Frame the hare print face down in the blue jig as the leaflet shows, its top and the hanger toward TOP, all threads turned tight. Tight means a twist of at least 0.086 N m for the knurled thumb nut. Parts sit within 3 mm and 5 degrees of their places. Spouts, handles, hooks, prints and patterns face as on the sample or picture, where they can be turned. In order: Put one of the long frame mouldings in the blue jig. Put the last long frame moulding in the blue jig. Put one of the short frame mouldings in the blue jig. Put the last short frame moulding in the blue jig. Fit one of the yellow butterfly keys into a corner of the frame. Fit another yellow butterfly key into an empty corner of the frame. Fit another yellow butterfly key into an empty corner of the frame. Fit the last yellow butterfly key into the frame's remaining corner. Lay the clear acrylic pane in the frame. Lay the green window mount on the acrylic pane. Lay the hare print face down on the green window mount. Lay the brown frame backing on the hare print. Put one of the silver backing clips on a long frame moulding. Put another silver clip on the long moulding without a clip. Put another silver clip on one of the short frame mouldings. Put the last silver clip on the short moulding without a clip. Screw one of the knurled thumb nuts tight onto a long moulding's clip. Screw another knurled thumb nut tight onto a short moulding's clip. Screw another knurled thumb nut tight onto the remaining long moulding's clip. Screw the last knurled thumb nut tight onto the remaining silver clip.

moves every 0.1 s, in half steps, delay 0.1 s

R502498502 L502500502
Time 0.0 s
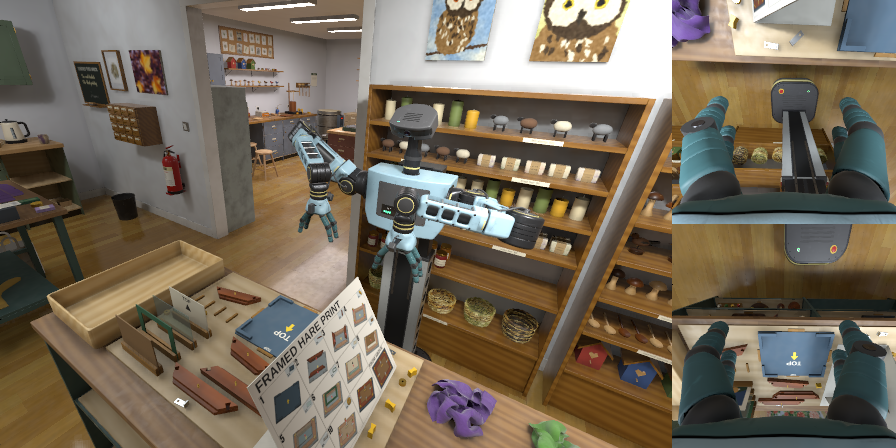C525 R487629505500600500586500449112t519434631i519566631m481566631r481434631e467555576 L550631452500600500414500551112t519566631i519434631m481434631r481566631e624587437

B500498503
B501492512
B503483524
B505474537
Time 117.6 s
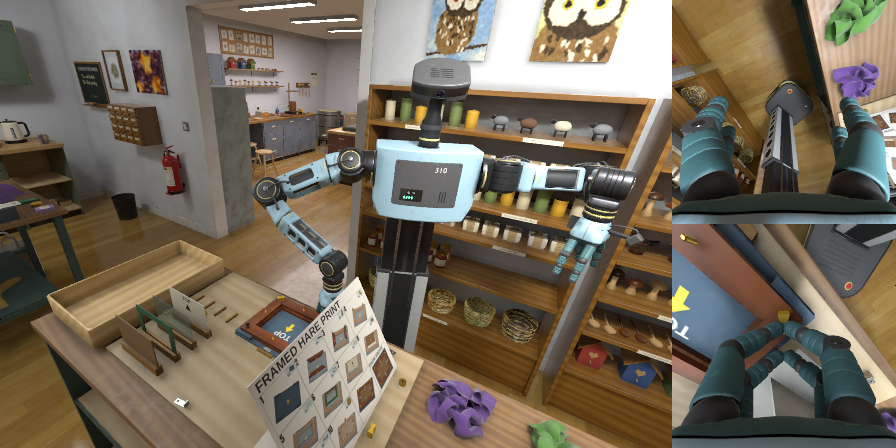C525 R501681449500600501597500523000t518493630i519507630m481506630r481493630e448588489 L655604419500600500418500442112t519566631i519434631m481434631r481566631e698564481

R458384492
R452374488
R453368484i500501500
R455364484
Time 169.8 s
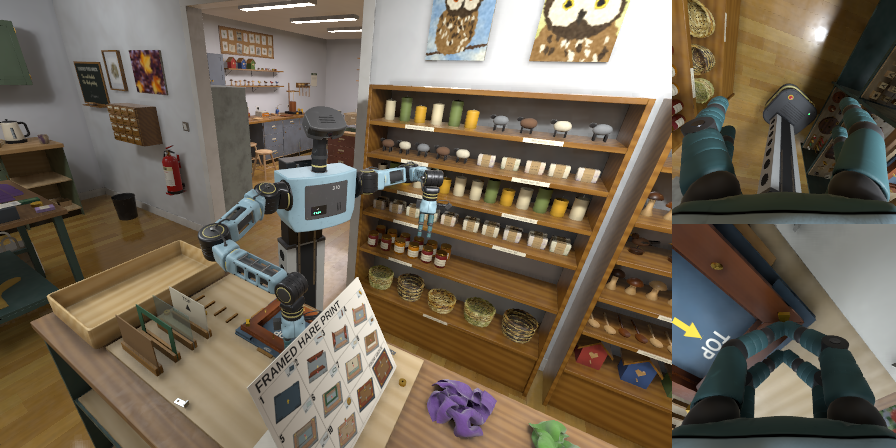C525 R474682418501600500524500403000t518496630i519505631m481504630r481494630e411618460 L598643552500600500474500404112t519566631i519434631m481434631r481566631e593604625

R492472503t500489502i500510501m500511501r500490501
R474454518498506502500m500510501r500491501
R444442536498514500500t500494501 L497498505
R414440552500522500500
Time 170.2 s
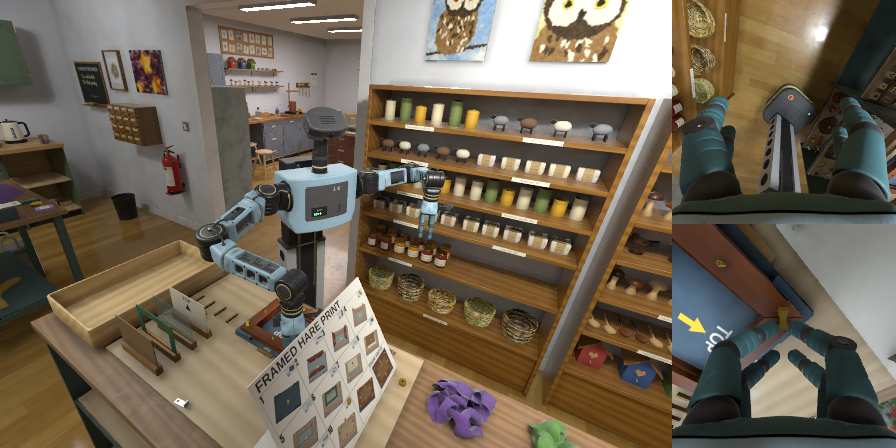C525 R473678418500600500522500402011t518486631i519513631m481513631r481486631e410617460 L599644550500600500474500404112t519566631i519434631m481434631r481566631e593604625

R395442557500528500500
R384444556502530500500i500501500
R380446555502530502500
R378448551502530502500
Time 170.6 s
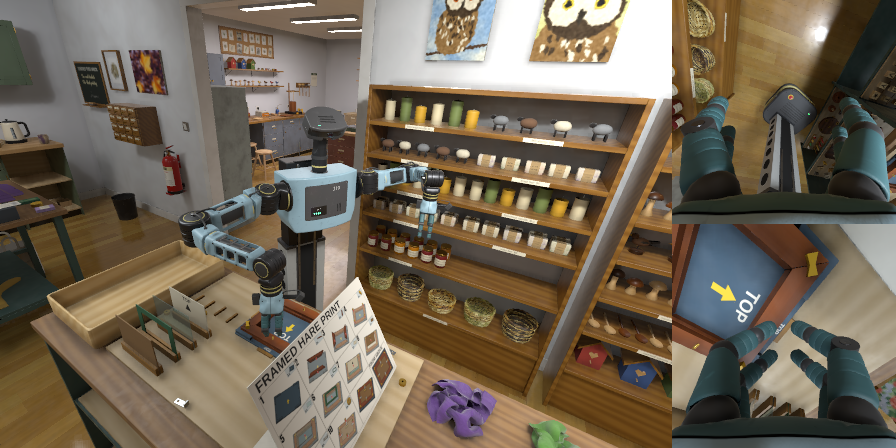C525 R456668427500600499507499400015t519485631i519515631m481515631r481485631e394611468 L598643551500600500474500404112t519566631i519434631m481434631r481566631e593604626

R374450549502530502500
R371452546502532500500
R368454540502532500500e436462606
R367456534502532500500e448466606
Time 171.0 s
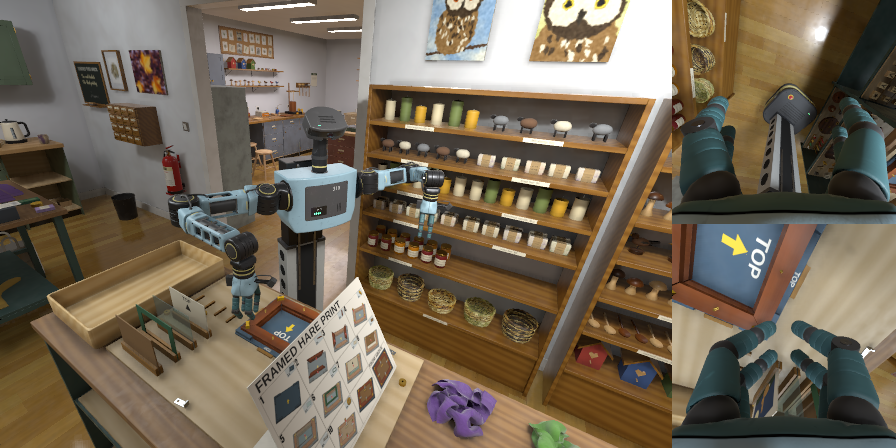C525 R436660435500600499490499400015t519485631i519515631m481515631r481485631e380603484 L598643551500600500474500404112t519566631i519434631m481434631r481566631e593604626

R365460528502530500500e458470605
R362466523502530502500e468474595
R361470517500530502500e477480586
R360476511500530502500
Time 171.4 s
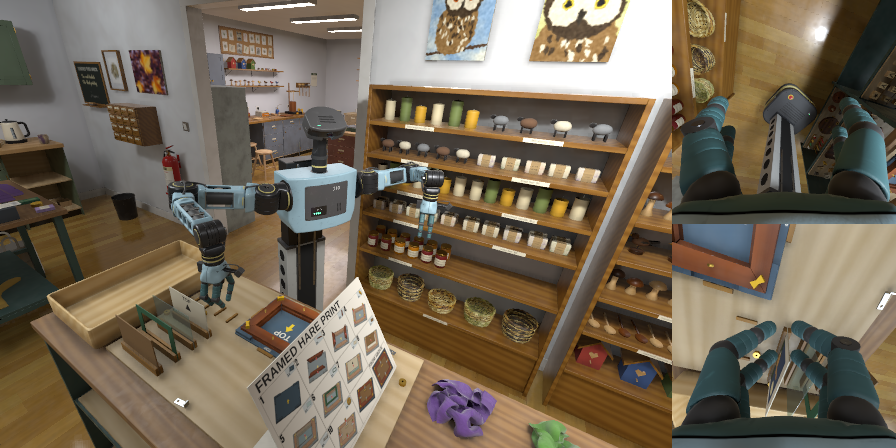C525 R414654439500600500473500404015t519485631i519515631m481515631r481485631e372597501 L598643551500600500474500404112t519566631i519434631m481434631r481566631e593604625

R358482507500530502500
R361490503500530502500
R371498499500528502500
R391504499500524502500
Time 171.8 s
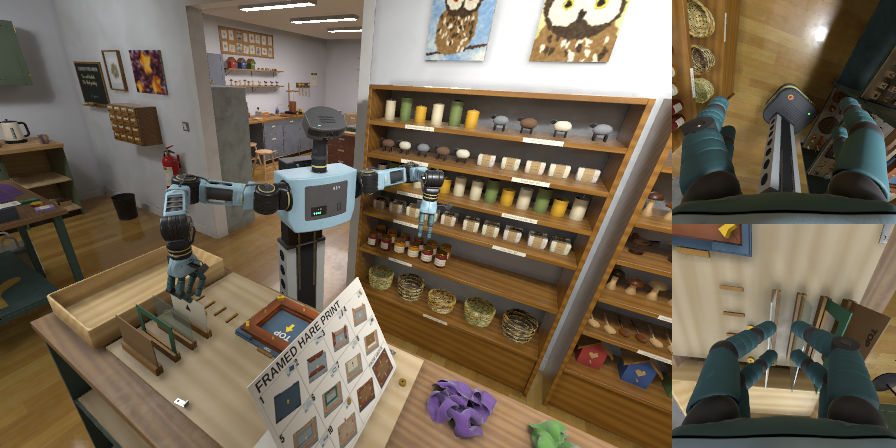C525 R391651440500600500457500410015t519485631i519515631m481515631r481485631e370595512 L598643551500600500474500404112t519566631i519434631m481434631r481566631e593604625

R417510501500518502500
R446510503500512502500e499504506
R472506502
hold
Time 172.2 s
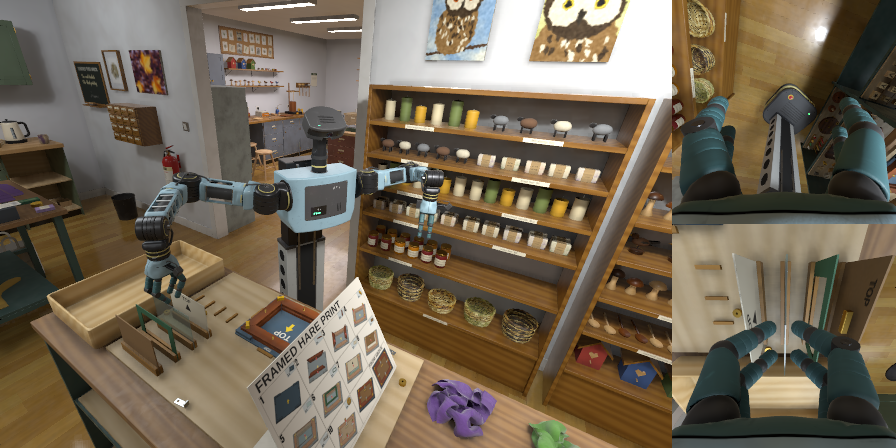C525 R378653440500600501448500414015t519485631i519515631m481515631r481485631e370594515 L598643551500600500474500404112t519566631i519434631m481434631r481566631e593604625

hold
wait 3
R502498502
hold
hold
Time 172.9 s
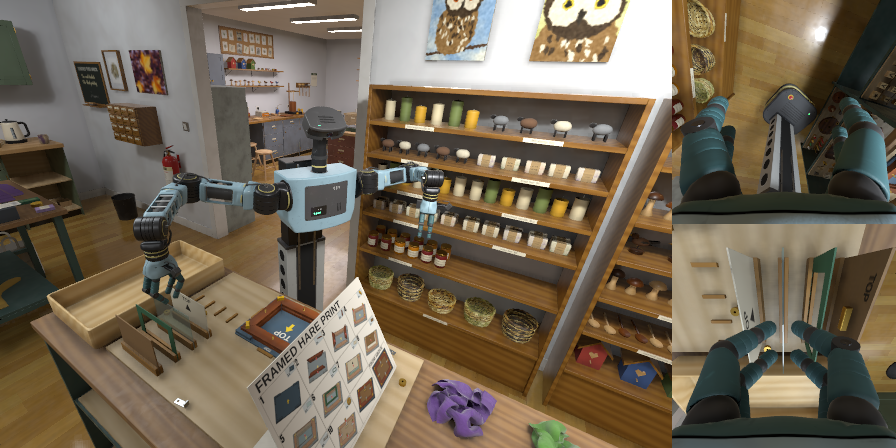C525 R377653440499600501448500415015t519485631i519515631m481515631r481485631e370594516 L598643551500600500474500404112t519566631i519434631m481434631r481566631e593604625

hold
R502512502
R502526502498502498500
R502544502
R500554502
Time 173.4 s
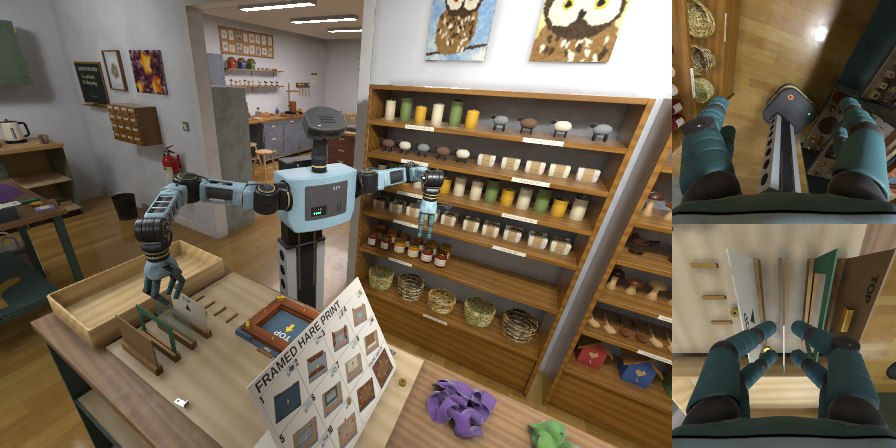C525 R378654440499600500448500415015t519485631i519515631m481515631r481485631e370594516 L598643551500600500474500404112t519566631i519434631m481434631r481566631e593604625

R500552502
R500540502
R500524502
hold
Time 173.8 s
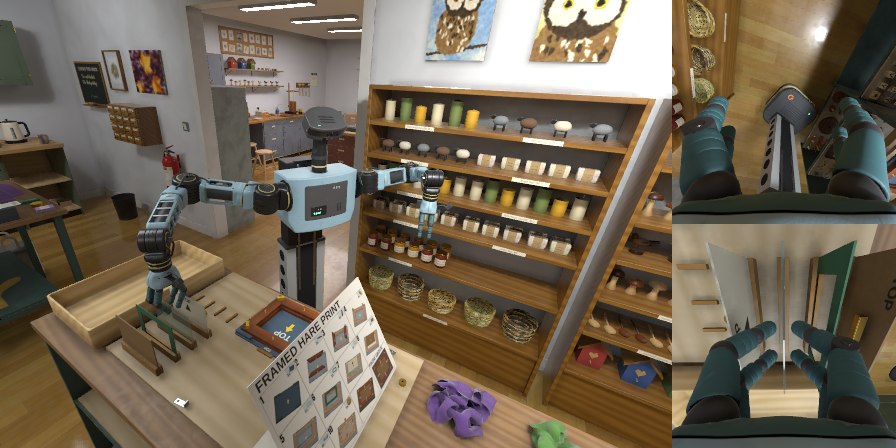C525 R378663440500600500447500415015t519485631i519515631m481515631r481485631e370595515 L598643551500600500474500404112t519566631i519434631m481434631r481566631e593604625

hold
hold
hold
Rt500505500i500494500m500495500r500505500
hold
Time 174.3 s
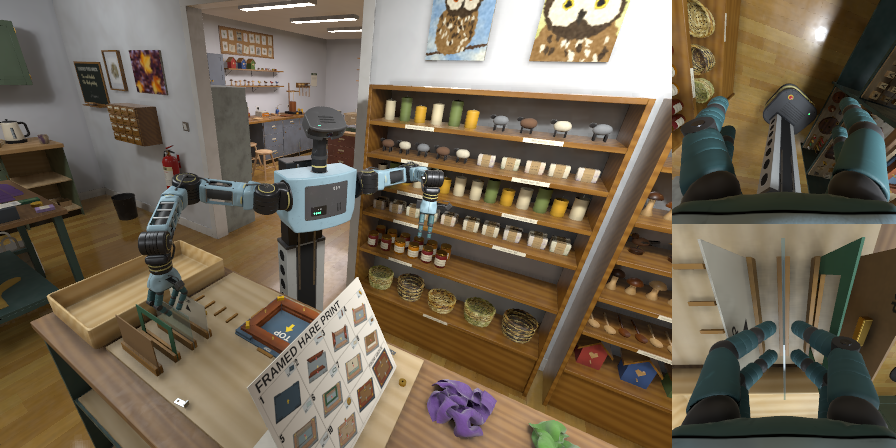C525 R378664440500600500447500415015t519485631i519515631m481515631r481485631e370595515 L598643551500600500474500404112t519566631i519434631m481434631r481566631e593604625

Rt500505500i500494500m500495500r500505500
Rt500505500i500494500m500495500r500505500
Rt500505500i500494500m500495500r500505500
Rt500505500m500495500r500505500
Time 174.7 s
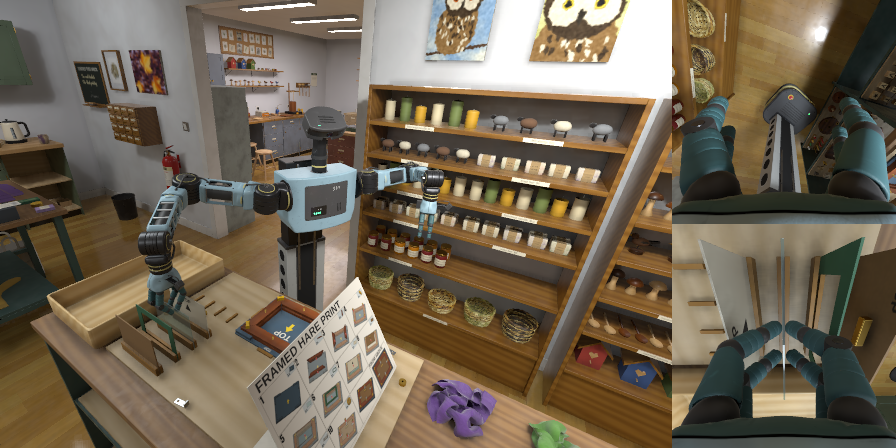C525 R378664440500600500447500415001t519491631i519508632m481509631r481491631e370595515 L598643551500600500474500404112t519566631i519434631m481434631r481566631e593604625

R500490502t500501499i500497498m500498499r500502499
R500474502t500507497i500488494m500489495r500510495
R504456499t500513493i500479488m500480489r500519489
R511442494t500517490i500474484m500476485r500524485e500502498
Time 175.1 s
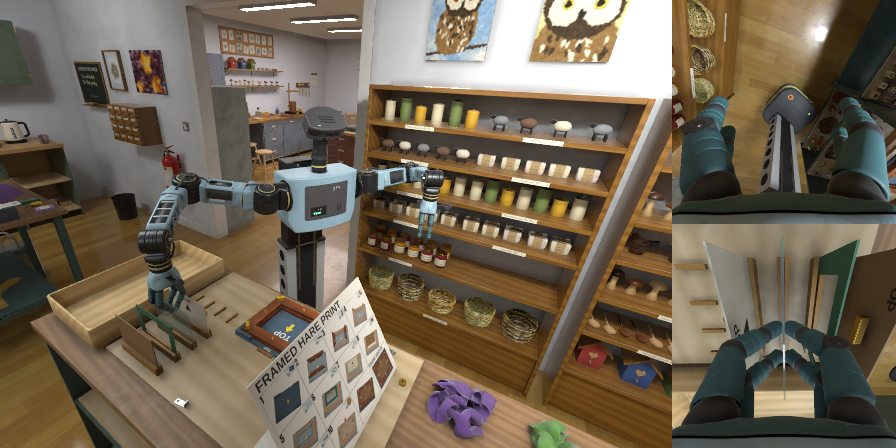C525 R378663440500600500447500415000t519492631i519507631m481507631r481492631e370595515 L598643551500600500474500404112t519566631i519434631m481434631r481566631e593604625

R536442481500498500500t500516491i500475485r500523486
R568456463502494500500m500477486
R600472448502492498500t500515492
R619484441504492497500
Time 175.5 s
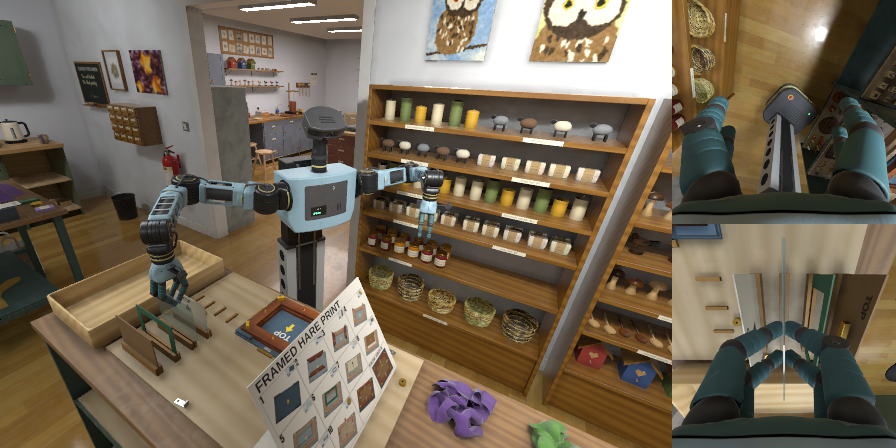C525 R384653436500600500449500414000t519494630i519506631m481506631r481493630e370595513 L598643551500600500474500404112t519566631i519434631m481434631r481566631e593604625

R629486442502492498500
R632486448502490500500
R635484455502490500500
R639484465502490498500
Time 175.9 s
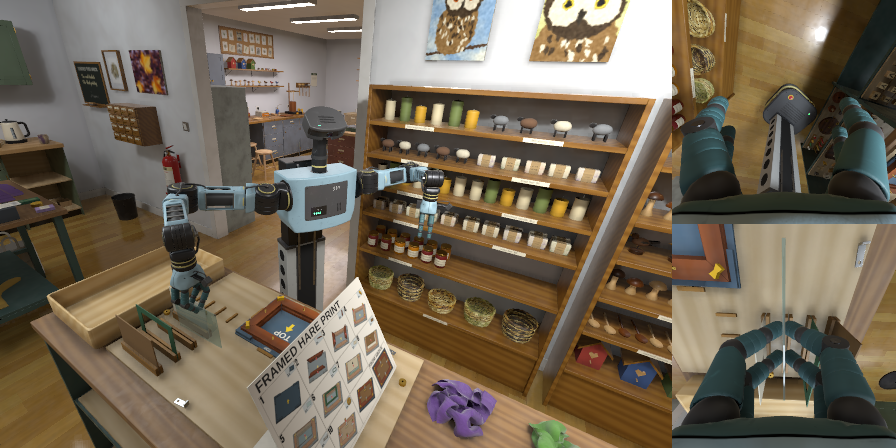C525 R405651426500600502453502412000t519494630i519506631m481506631r481493630e374597498 L598643551500600500474500404112t519566631i519434631m481434631r481566631e593604625

R640484477502490498500
R642486491500490498500
R640486507500490498500
R637488528502492498500
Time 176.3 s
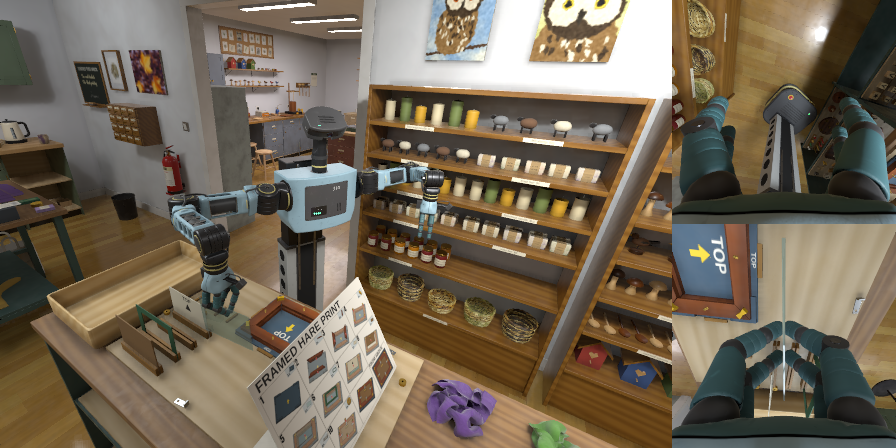C525 R428649422500600503458503409000t519494630i519506631m481506631r481493630e381602483 L598643551500600500474500404112t519566631i519434631m481434631r481566631e593604625

R632488549502492498500
R623490570502492498500
R611494588502490498500
R597498604502490498500
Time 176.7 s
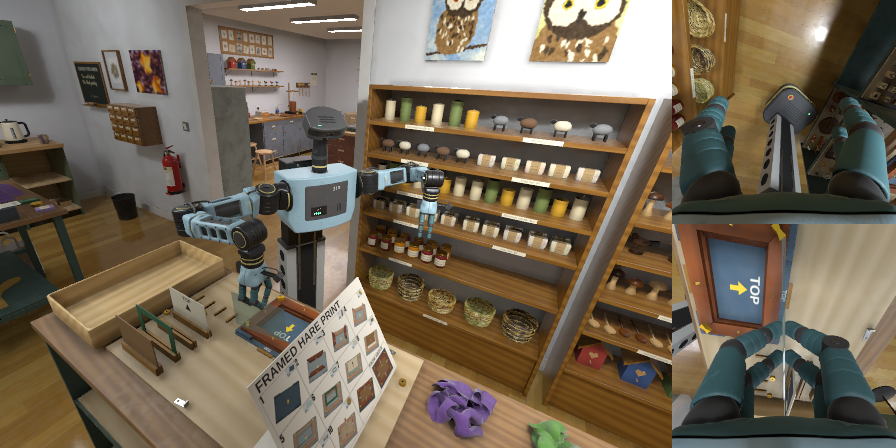C525 R450647430501600504463504407000t519494630i519506631m481506631r481493630e388606474 L598644551500600500474500404112t519566631i519434631m481434631r481566631e593604626

R584502612503490495500e518502481
R571506609503492495500e516500486
R559510595504492497500
R548512570
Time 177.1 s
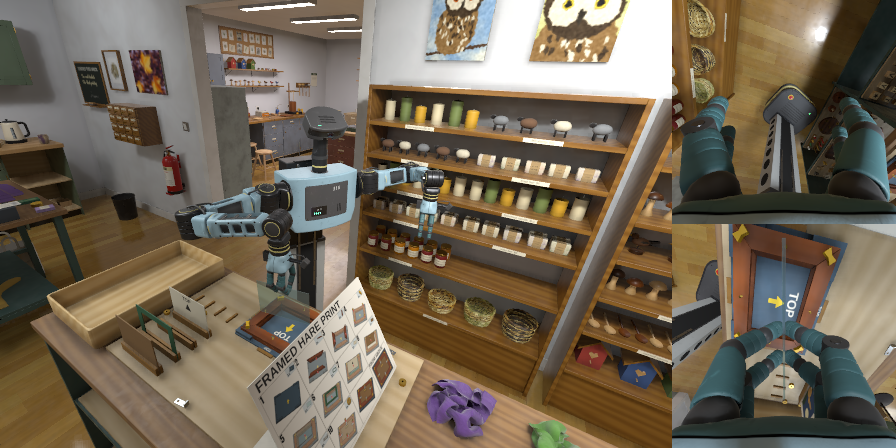C525 R464648447502600504468505406000t519494630i519506631m481506630r481493630e392607470 L598643551500600500474500404112t519566631i519434631m481434631r481566631e593604626

R534510542
R519506520502498498500
hold
hold
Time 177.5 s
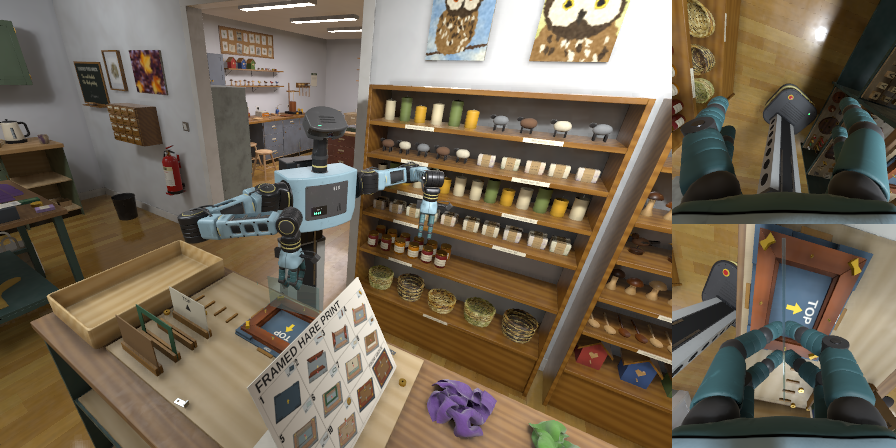C525 R470649454502600505470506405000t519494630i519506631m481506631r481493630e395608468 L598644551500600500474500404112t519566631i519434631m481434631r481566631e593604626

R496500503
hold
R498502502
R498514502
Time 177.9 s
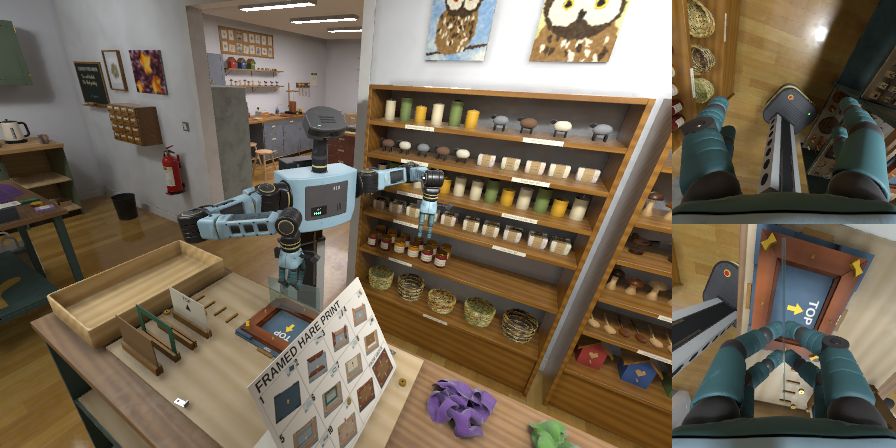C525 R470650454502600506470506405000t519494630i519506631m481506631r481493630e395608468 L598644551500600500474500404112t519566631i519434631m481434631r481566631e593604626

R498526502
R498536502500500502500
R498538502
R498534502
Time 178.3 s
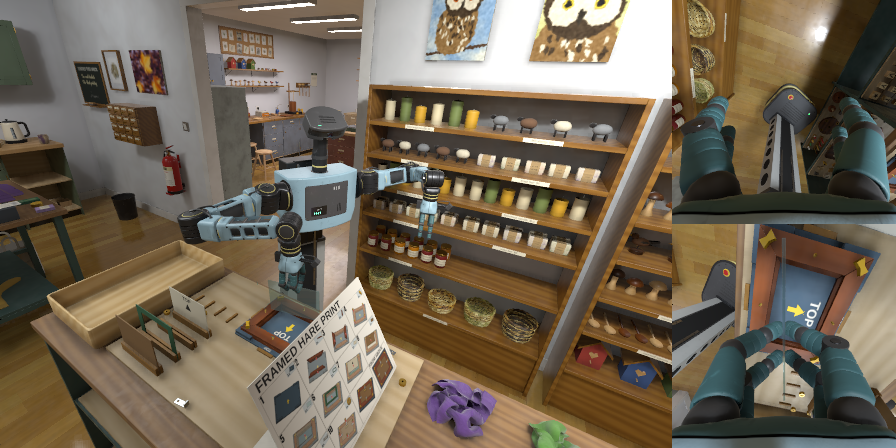C525 R470654454502600506470506405000t519494630i519506631m481506631r481493630e395608468 L598644551500600500474500404112t519566631i519434631m481434631r481566631e593604626

R499526504
R499518504500502500500
R501510506500504500500
R506506513500512500500
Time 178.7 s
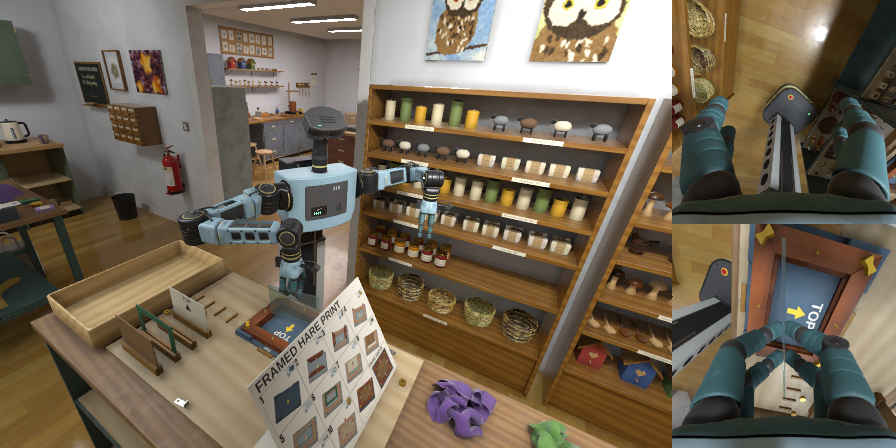C525 R470658455501600506469506405000t519494630i519506631m481506631r481493630e395609468 L598644551500600500474500404112t519566631i519434631m481434631r481566631e593604626

R511502521500520498500
R514500528500530498500
R517498534500536500500
R517498534500530500500
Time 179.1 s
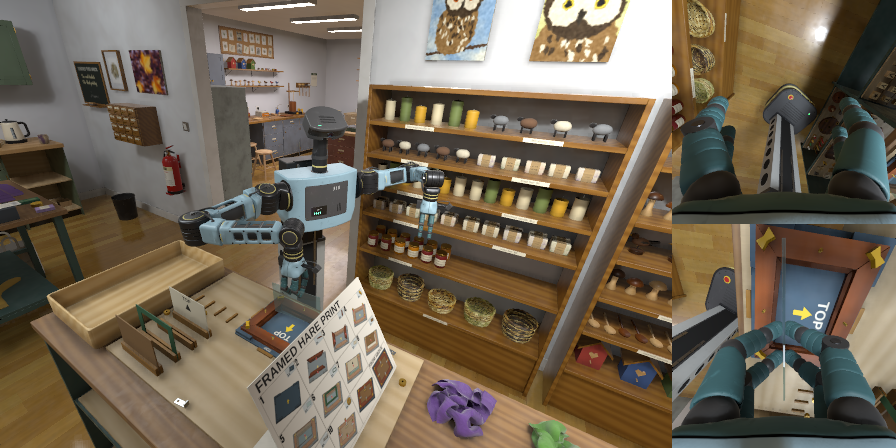C525 R472659458503600506458506409000t519494630i519506631m481506631r481493630e395610468 L598644551500600500474500404112t519566631i519434631m481434631r481566631e593604626

R516498530502522500500
R510502517506510497500
R501504504511504492500
R488508485522502487500
